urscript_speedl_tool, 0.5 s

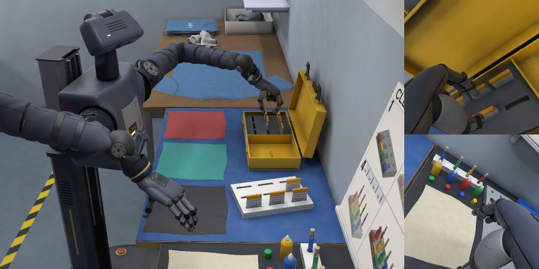R -88 735 924, 0 100 0, 97 0 -25, 96, tips 15 -12 123, 21 106 124, 4 106 125, -13 107 122, -28 104 102. L 256 839 1725, 1 100 0, -100 1 -4, 27, tips 15 -26 124, 24 -68 125, 7 -68 125, -10 -40 66, -22 -39 59. Base. Camera 946, -1 48 88, 100 1 0

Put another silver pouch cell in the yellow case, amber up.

speedl(in_tool([0.000, 0.000, 0.000, 0.00, 0.00, 0.00]), a=5) # right
rq_move(0) # right
set_thumb([0.000, 0.000, 0.000]) # right
set_index([0.000, 0.000, 0.000]) # right
set_middle([0.000, 0.000, 0.000]) # right
set_ring([0.000, 0.000, 0.000]) # right
set_little([0.000, 0.000, 0.000]) # right
speedl(in_tool([0.171, -0.010, -0.031, 0.01, 0.00, 0.54]), a=5) # left
rq_move(182) # left
set_thumb([0.000, 0.000, 0.000]) # left
set_index([0.000, 0.000, 0.000]) # left
set_middle([0.000, 0.000, 0.000]) # left
set_ring([0.000, 0.000, 0.000]) # left
set_little([0.000, 0.000, 0.000]) # left
set_base([0.000, 0.000, 0.000])
